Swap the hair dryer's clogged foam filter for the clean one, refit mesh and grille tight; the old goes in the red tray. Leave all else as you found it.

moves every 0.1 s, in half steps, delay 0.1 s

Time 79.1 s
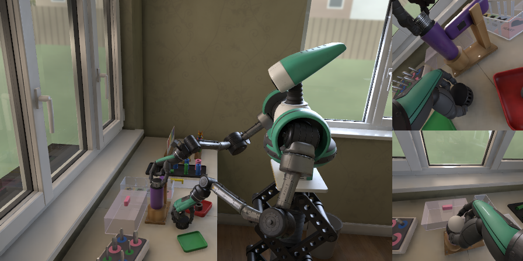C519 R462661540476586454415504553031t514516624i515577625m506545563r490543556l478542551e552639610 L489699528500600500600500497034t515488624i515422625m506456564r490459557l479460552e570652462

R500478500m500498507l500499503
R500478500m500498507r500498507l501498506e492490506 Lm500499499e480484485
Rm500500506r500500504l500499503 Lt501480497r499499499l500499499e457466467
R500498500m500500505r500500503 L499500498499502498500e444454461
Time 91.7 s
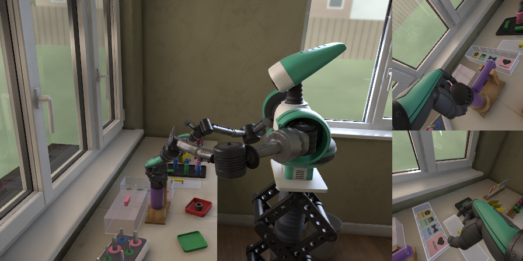C519 R477656608458586473446500584037t515511624i515582625m506543574r490540566l479539559e577639648 L461657539500600499575499434034t514486624i515420625m506455563r490458556l478459551e526593455

L494500499503578500500t501481497i502520497
L494500499500580500500
L496500501500582500500t500483497i502519497
L497500502502590499500e479546561
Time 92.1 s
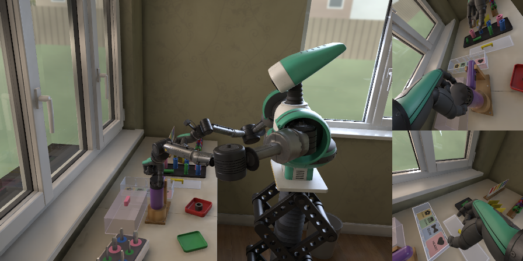C519 R477656608458586473446500584037t515511624i515582625m506543574r490540566l479539559e577639648 L460657539499600499526499403034t515486624i515420625m506455563r490457556l478459551e524598459

L497502502502604499500t500484498i502517498
L500502503502604499500t500492499i501508499
L501500502500590500500t500500501i499500500
L501500502500562500500t500501500i500499500
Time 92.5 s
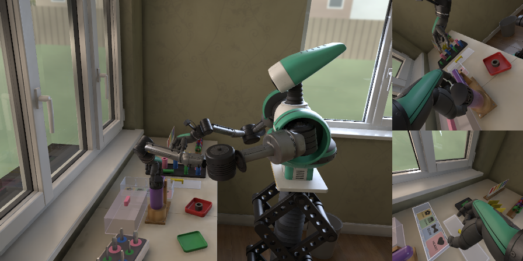C519 R477656608458586473446500584037t515511624i515582625m506543574r490540566l479539559e577639648 L460657540500600501464501407034t515487624i515419625m506455563r490457556l478459551e518603480

L501500502t500502500i500499500
L500500500498508501500t500502500i501498500
Lt499503500i500497500
Lt500504500i500496500m500501505r500502503l501502502
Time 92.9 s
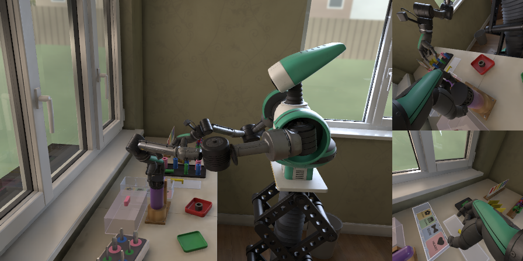C519 R477656608458586473446500584037t515511624i515582625m506543574r490540566l479539559e577639648 L460657540500600501446501416039t515490624i515416625m506455563r490457556l478459551e518602486

Lm500502507r500502506l501502505
Lt500501500i500499500m500502508r500502506l500501504
L500498500500480500500t500503500i500498500m500500506r500500503l500501503
L500500497500450500500m500499505r500500502l500500502e514506422
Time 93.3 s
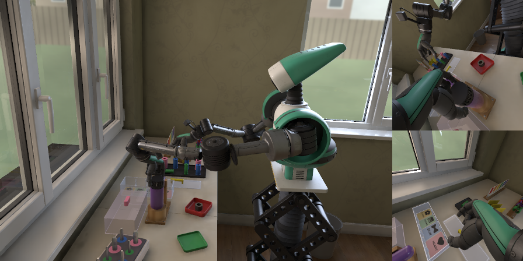C519 R477656608458586473446500584037t515511624i515582625m506543574r490540566l479539559e577639648 L460657540500600501450500413042t515493624i515413625m506457571r490460562l478461555e518602484

L501500494500420500500r500500502
L501498494500398500500r500501503l501500502
L504498495500394500500r500500502
L504498499501404502500r500500502l500500502e529476423
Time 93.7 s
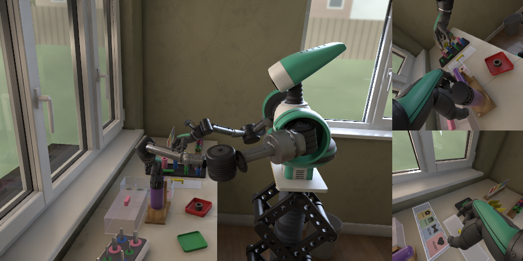C519 R477656608458586473446500584037t515511624i515582625m506543574r490540566l479539559e577638648 L460658539500600499514499401046t515495624i515412625m506456574r490460565l479461558e524603462

L503498500501412502500l500500502
L503500500503416500500
L504498499502418499500e508490484
L504500499502416499500
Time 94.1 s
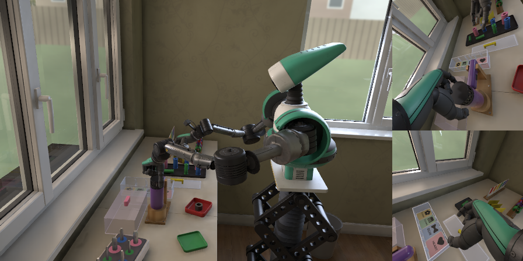C519 R477656608458586473446500584037t515511624i515582625m506543574r490540566l479539559e577639648 L461658539500600500569500428046t515495624i515412625m506456574r490460566l479461559e527598454

L503498500500410500500
L502500503498404501500
L501498504498394501500e474508553
L501500504500388500500
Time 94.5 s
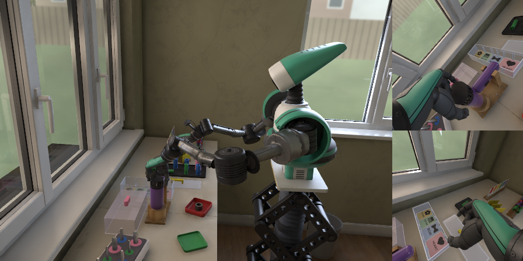C519 R477656608458586473446500584037t515511624i515582625m506543574r490540566l479539559e577638648 L461657539500600500599500488046t515495624i515412625m506456574r490460566l479461559e524599460

L501500502497384500500
L501500502497384500500t500499500i500502500e469514605
L502498503497384500500t500493500i500505500
L502498503499384498500t500489500i500505500
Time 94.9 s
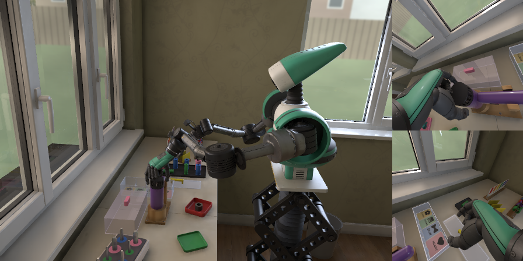C519 R477656608458586473446500584037t515511624i515582625m506543574r490540566l479539559e577639648 L461657540499600501582501557045t515495624i515413625m506456574r490460566l479461559e519603480

L505502504498396497500t500491500i500505500e491502606
L504502502498412497500t500497500i500505500e494476589
L503498500497444500500
L502496499t502484498i502519498m500500498r500500498l500500498
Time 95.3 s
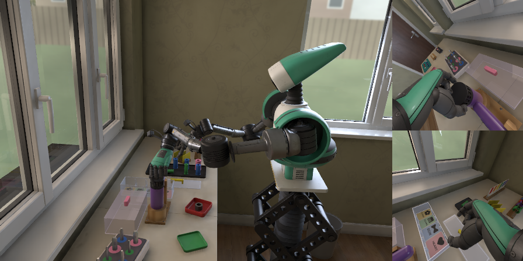C519 R477656608458586473446500584037t515511624i515582625m506543574r490540566l479539559e577639648 L461657540500600500526500597035t514487624i515417625m506456574r490460566l479461560e517601497

L502500499500522500500t503468493i503533493m500500497r500500497e498492480
L502498499500556500500t504462489i504538489m500500497l501500497
L500498497500586500500t502466491i504534491m500500497r500500497l501499497
L499500496502604499500t501468492i504532492m500500497r500500497e503478400
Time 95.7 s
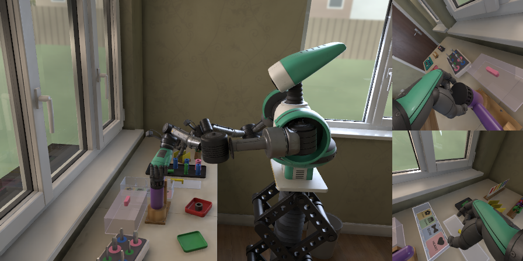C519 R477656608458586473446500584037t515511624i515582625m506543574r490540566l479539559e577638648 L461657540499600499555501584032t516485624i514420625m506456571r491460563l479461556e517599488

L501500494502612499500t500474494i504527494m500500497l501499498
L501500494500614500500t499480496i502521496m500500497r500500497l500500498
L500500497500616500500t498486498i502516498m500500497l500500498
L499500498500616500500t498490499i501511499m500500497r499499497l500500498
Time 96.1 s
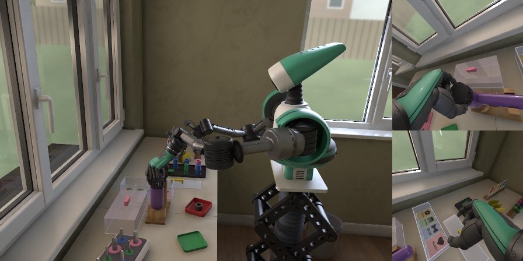C519 R477656608458586473446500584037t515511624i515582625m506543574r490540566l479539559e577639648 L461658539500600499596500527033t516486624i515420625m506456567r491460560l479460554e521596467

L498500497502610499500t498491499i501510499m500500497l500499498
L498500497502604499500m500500497
L496500498503596500500t500486498i502514499m500499498r500499499e517494469
L496500498503588500500t500481497i502519497r500499499l500499499
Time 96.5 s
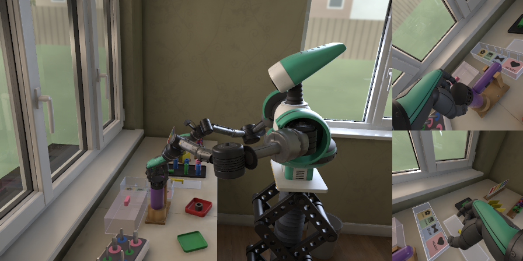C519 R477656608458586473446500584037t515511624i515582625m506543574r490540566l479539559e577639648 L461658539500600499583500444034t515486624i515419625m507456563r490459557l479459552e526595455

L495500496502582499500t500479497i502521497
L494500499502580499500i502522496r500499499
L494500499502580499500r500498499
L496498501503582500500t500481497i503520497
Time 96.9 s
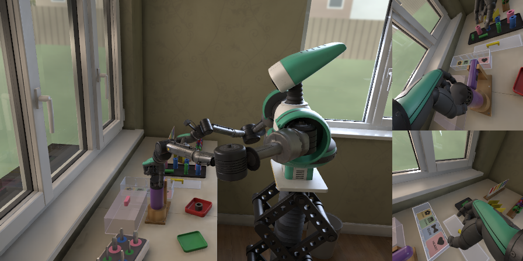C519 R477656608458586473446500584037t515511624i515582625m506543574r490540566l479539559e577639648 L461658539500600499544499410033t515485624i515419625m506455563r490458556l478458551e525598458

L497500502502592499500t499482497i502519497
L498500504502604499500t500485498i502516498
L501500504502602499500t500494500i500507500
L502500503500588500500t501500500i499500500
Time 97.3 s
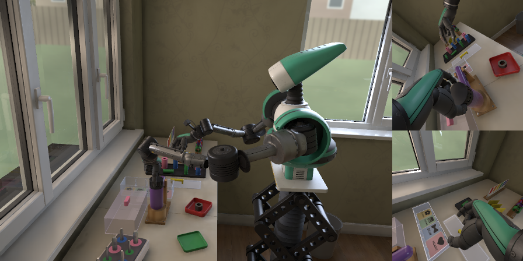C519 R477656608458586473446500584037t515511624i515582625m506543574r490540566l479539559e577639648 L460658540500600501469501405034t515486625i515419625m506455563r490457556l478458551e519602475

L501498502500554500500t500501500i499499500
L501498502499522498500t500502500i500498500
Lt499502500
L502500499500498500500t499505500i500496500m500500501r500501501
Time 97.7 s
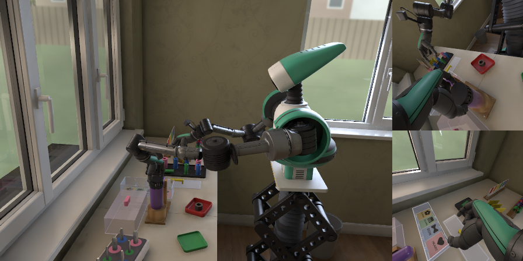C519 R477656608458586473446500584037t515511624i515582625m506543574r490540566l479539559e577639648 L460658540500600501446501416037t516488625i515417625m506455563r490457556l478458551e518601486

L500500497500474500500t499507500i500494500m500501505r500502504l500501501
L499500498500444500500m500502507l501502505
L499500496500416500500i501498500m500502508r500501507l500501504e528506390
L501500494500398500500m500500506r500501505l500500504
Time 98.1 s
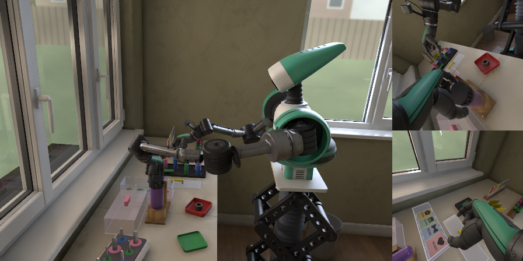C519 R477656608458586473446500584037t515511624i515582625m506543574r490540566l479539559e577638648 L460658540500600500479500402046t515494625i515411625m506457570r490459560l479460555e520603472

L504498495500396500500i500501500r500501505l500501504
L504498499501406502500m500499502
L504498502501414502500r500500502l501501503e518468453
L504500502503416500500
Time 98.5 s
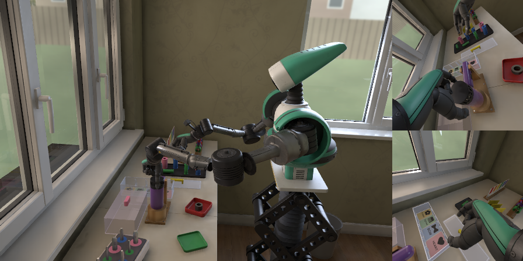C519 R477656608458586473446500584037t515511624i515582625m506543574r490540566l479539559e577638648 L460658539499600499540499408046t515495625i515412625m506456573r490460565l478461558e526599456

L504500499502418499500e507488485
L504498499502416499500
L503498500500408500500
L502500503498400501500
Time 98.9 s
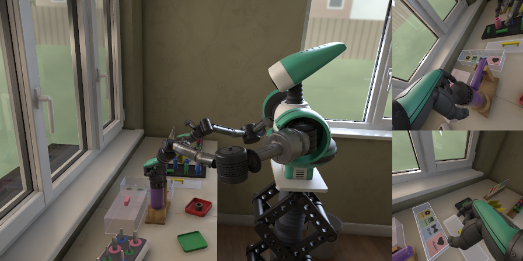C519 R477656608458586473446500584037t515511624i515582625m506543574r490540566l479539559e577638648 L461658539500600500586500448046t515495625i515412625m506456574r490460566l479461559e526598456

L501498504498392501500e471508557
L500498503498386501500
L500500503497384500500
L502500503499384498500e471514606
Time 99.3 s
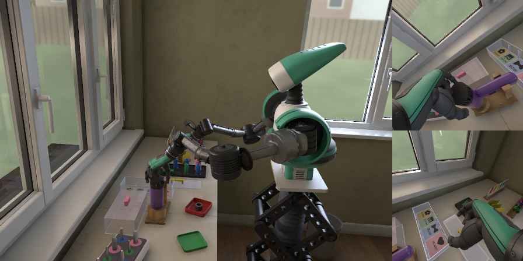C519 R477656608458586473446500584037t515511624i515582625m506543574r490540566l479539559e577639648 L461658539499600501594500534046t515495625i515412625m506456574r490460566l479461559e520601470

L504500502499384498500
L502498503497386500500t500499500i500502500
L505502504498398497500t500493500i500508500e492500603
L504502502498418497500t500490500i500512500e494476585
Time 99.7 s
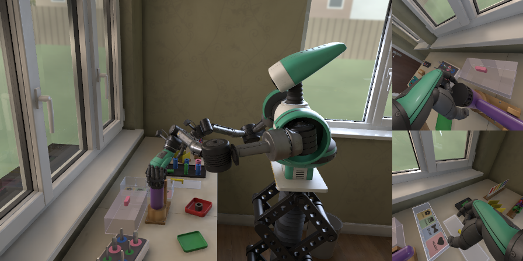C519 R477656608458586473446500584037t515511624i515582625m506543574r490540566l479539559e577639648 L461658540499600500549500587045t515495625i515413625m506456574r490460566l479461559e518603492

L500498500499452498500t500490500i500512500
Lt500490500i500498500
L503498500500498500500t501489499i501513499m500500499r500500499l500500499
Lt503475495i503528494m500500497r500500497l500500497
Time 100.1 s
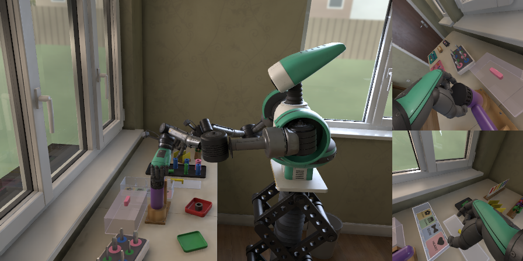C519 R477656608458586473446500584037t515511624i515582625m506543574r490540566l479539559e577639648 L461658540500600500522500598035t514486625i515417626m506456574r490460566l479461559e517600498

Lt503465490i505542487
Lt503464490i505540488m500500497r500500497
Lt503460488i506542486m500500497r500500497l501499498
Lm500500497l501499498
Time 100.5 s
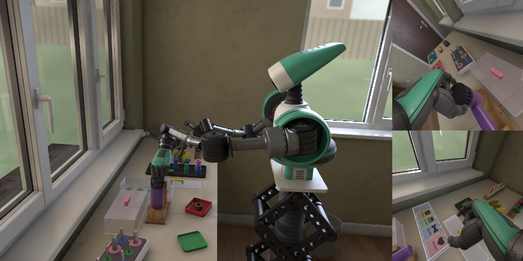C519 R477656608458586473446500584037t515511624i515582625m506543574r490540566l479539559e577639648 L462658540500600500522500598032t515486625i515420625m506456570r490460562l479461556e517600498

L500496500m500500497r500500497l501499498
Lt503462489i507540488m500500497r500500497l500500498
Lt502465490i506538489m500500497l500500498
L503496500t501467491i504535490m500500497r500499497l500500498
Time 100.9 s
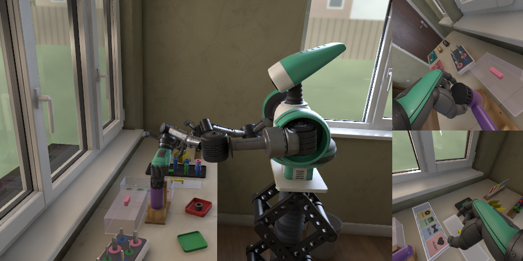C519 R477656608458586473446500584037t515511624i515582625m506543574r490540566l479539559e577639648 L461658540500600500522500598032t514486625i516420625m507456565r491460559l479460553e517600498

L503496500t503467491i500536489m500500497l500499498
Lt504467492i505535491m500499498
L500496500500502500500t504469493i504532492r499499499
L500496500500524500500t504470493l500499499
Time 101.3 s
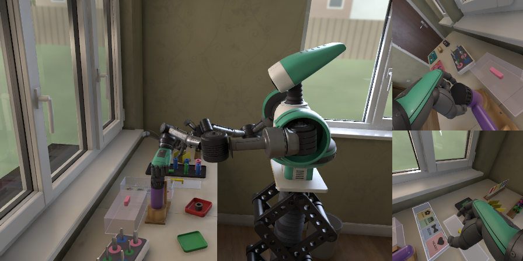C519 R477656608458586473446500584037t515511624i515582625m506543574r490540566l479539559e577639648 L462658540500600500522500598033t514486625i515420625m507455563r490459557l479459552e517600498

L502498499500550500500t503470493r499499499e497486451
L502498496500578500500i505531492r500499499
L502498496500598500500
L500498497500606500500t500469493i505532492e510476400
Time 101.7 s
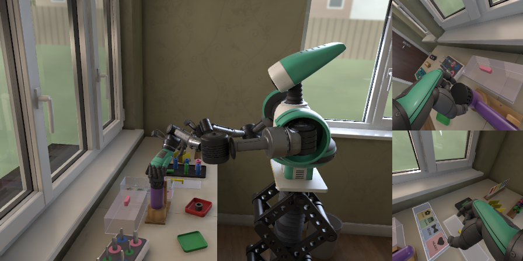C519 R477656608458586473446500584037t515511624i515582625m506543574r490540566l479539559e577639648 L462658540500600500568501574033t516486625i515420625m506455563r490458556l478458551e517597484

L500496497500608500500t500467492i503534491r500499500
L499496496502608499500t500466491i503536490
L499498496502608499500e532486409
L498498497502610499500
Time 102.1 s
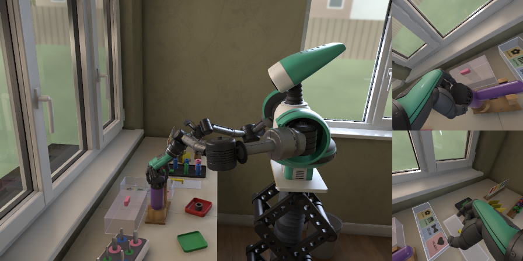C519 R477656608458586473446500584037t515511624i515582625m506543574r490540566l479539559e577639648 L461658539500600499600500494033t516486625i513421625m507455563r490457556l478458551e522594464

L498496497503608500500t501467492i506534491
L496498498503598500500t500468492i506533491e518484463
L496498498503584500500
L496496498503576500500
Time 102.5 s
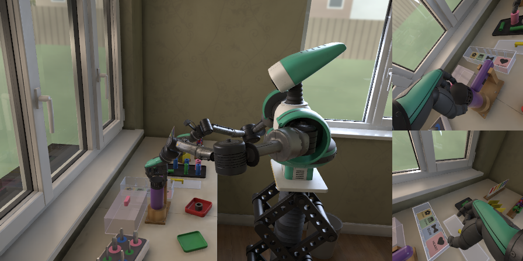C519 R477656608458586473446500584037t515511624i515582625m506543574r490540566l479539559e577639648 L461658539500600499578500437033t515486625i516420625m506455563r490457556l478458551e526591455

L494496499502572499500t502467491i503535490
L494496499502564499500t503466491i503537489
L498496501502548499500
L500496500502534499500
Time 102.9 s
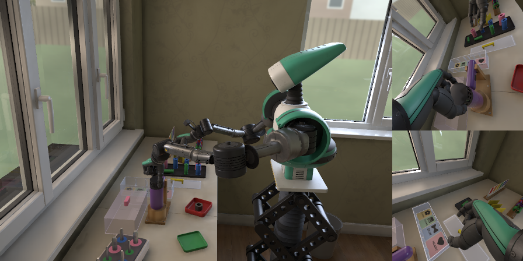C519 R477656608458586473446500584037t515511624i515582625m506543574r490540566l479539559e577639648 L460658539500600500542500409033t515486625i516420625m506455563r490457556l478458551e525595457

L500496500500528500500
L500496500500526500500i504536490
L500496500500526500500
L500496500500526500500e493502517
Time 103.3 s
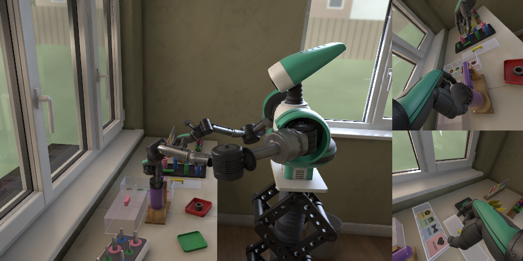C519 R477656608458586473446500584037t515511624i515582625m506543574r490540566l479539559e577639648 L460658539500600500524500403033t517486625i515420625m506455563r490457556l478458551e524598460

L501496502500526500500t499467491i504535490
L501496502500526500500
L501498502500528500500
L500496500500528500500
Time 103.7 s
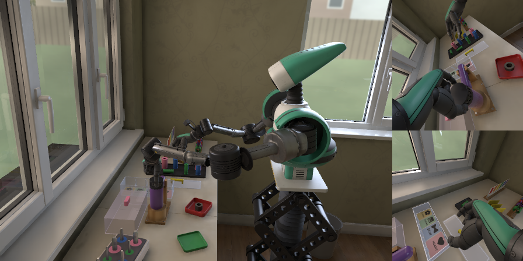C519 R477656608458586473446500584037t515511624i515582625m506543574r490540566l479539559e577638648 L460658540500600500503500400033t518486624i514421625m506455563r490457556l478458551e523599464

L501496502500528500500t497468492i505534491
L503496500500528500500
L503496500500528500500
L503496500500526500500t496469492i506533491
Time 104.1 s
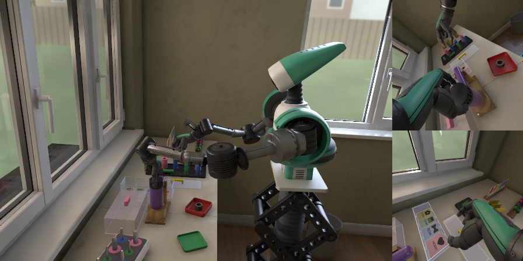C519 R477656608458586473446500584037t515511624i515582625m506543574r490540566l479539559e577638648 L460658540500600500486500401033t519486625i513420625m506455563r490457556l478458551e521600469

L501496502500520500500
L503496500500514500500t492469492
L502498499500500500500
Lt490469492i506534491
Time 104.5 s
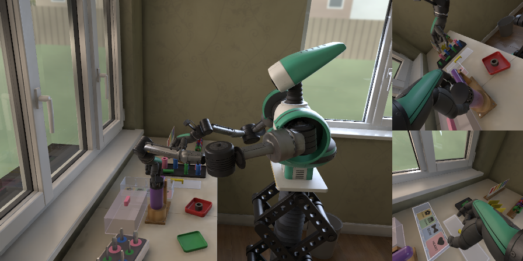C519 R477656608458586473446500584037t515511624i515582625m506543574r490540566l479539559e577638648 L460658540500600500481500402033t520486624i514421625m507455563r490457556l478458551e520601471

hold
L503498500500502500500
hold
Lt492473494i505529493
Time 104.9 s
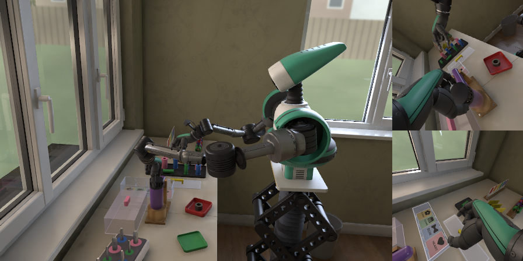C519 R477656608458586473446500584037t515511624i515582625m506543574r490540566l479539559e577638648 L460658540500600500482500402034t519486625i513420625m506455563r490457556l478458551e520601471

Lt496489499i502512499
L502500499t500501500i500499500
Lt500501500
Lt500501500i500498500
L502500499t500502500i500499500
Lt500505500i501497500m500500501
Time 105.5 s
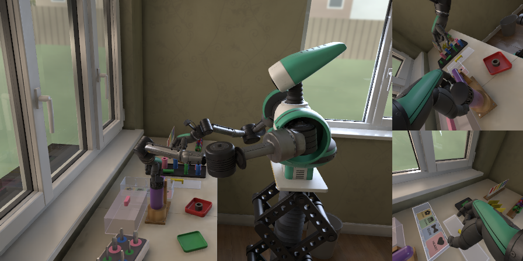C519 R477656608458586473446500584037t515511624i515582625m506543574r490540566l479539559e577638648 L460658540500600500480500402037t519488625i513417625m506455563r490457556l478458551e520601471

Lt498509500i501491500m500501505r500500503l500501501
Lt497503500i502495500m500502507r500503506l501502505
L500490500t497505500i502493500m500502508r500502504l500502504
L500476500t498505500i501495500m500500506r500502506l501502504
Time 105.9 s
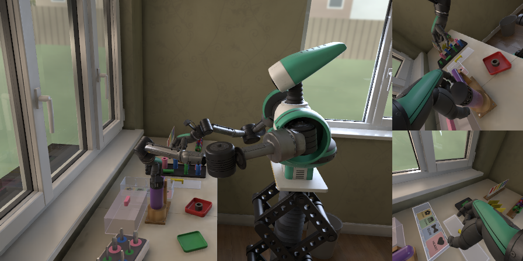C519 R477656608458586473446500584037t515511624i515582625m506543574r490540566l479539559e577638648 L460658540500600500480500402046t517494625i515410625m506457570r490459561l479460554e520601471

L500458500i500496500r500501505l500501505
L500444497t499503500i500499500m500499502
L504444485501494504500
L511454470504486509500
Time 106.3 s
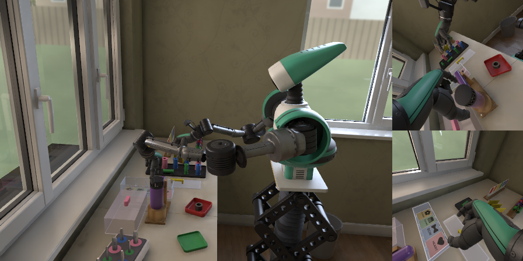C519 R477656608458586473446500584037t515511624i515582625m506543574r490540566l479539559e577638648 L460648539498600500482500402053t515500625i515407625m506456574r490460566l478461559e521597468

L518470453506480513500e537484413
L523482442507476517500
L524490437508472519500
L524492437508472519500
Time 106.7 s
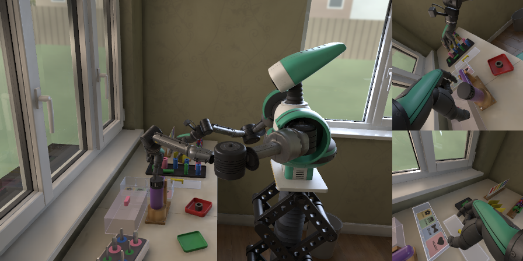C519 R477656608458586473446500584037t515511624i515582625m506543574r490540566l479539559e577639648 L463643529488599503496503400053t515500625i515407625m506456574r490460566l478461559e531594448

L524492437508472519500
L525494438508472519500
L527494437508472519500
L525494438508472519500
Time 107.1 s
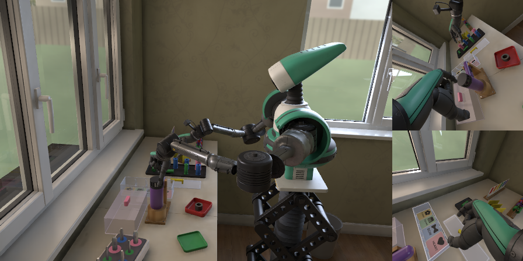C519 R477656608458586473446500584037t515511624i515582625m506543574r490540566l479539559e577639648 L468642516473596505516510402053t515500625i515407625m506456574r490460566l478461559e546593433

L522494441507474517500
L521496446508476514500
L516496460506482513500
L512498475503488508500
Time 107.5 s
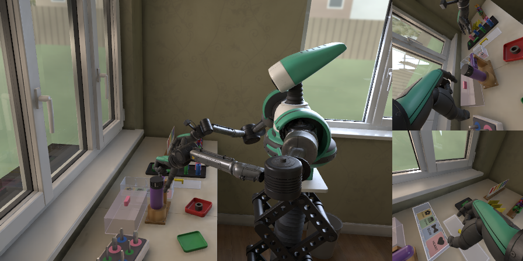C519 R477656608458586473446500584037t515511624i515582625m506543574r490540566l479539559e577639648 L472640504460592504532518407053t515500625i515407625m506456574r490460566l478461559e561592424

L505500489
hold
L500500500500500500500
hold
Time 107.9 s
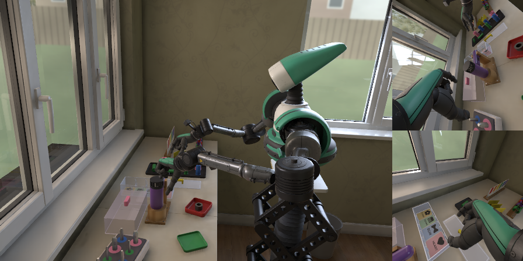C519 R477656608458586473446500584037t515511624i515582625m506543574r490540566l479539559e577639648 L473640502458591504535520409053t515500625i515407625m506456574r490460566l478461559e563591423

hold
hold
hold
hold
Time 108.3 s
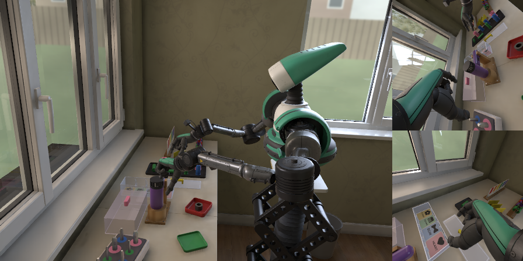C519 R477656608458586473446500584037t515511624i515582625m506543574r490540566l479539559e577639648 L473640502458591504535520409053t515500625i515407625m506456574r490460566l478461559e563591423

hold
hold
hold
hold
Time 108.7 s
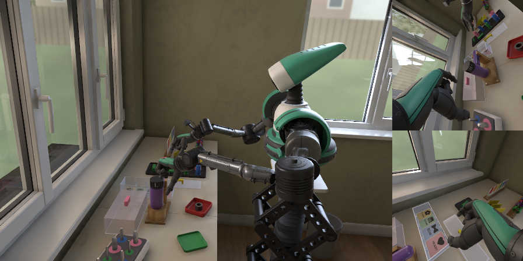C519 R477656608458586473446500584037t515511624i515582625m506543574r490540566l479539559e577639648 L473640502458591504535520409053t515500625i515407625m506456574r490460566l478461559e563591423

hold
hold
hold
hold
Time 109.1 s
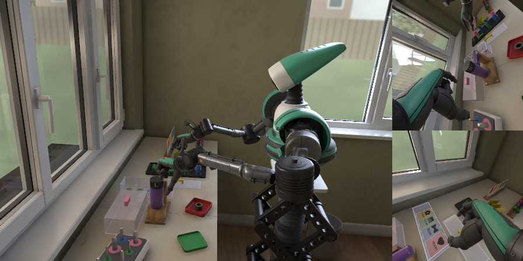C519 R477656608458586473446500584037t515511624i515582625m506543574r490540566l479539559e577639648 L473640502458591504535520409053t515500625i515407625m506456574r490460566l478461559e563591423

done
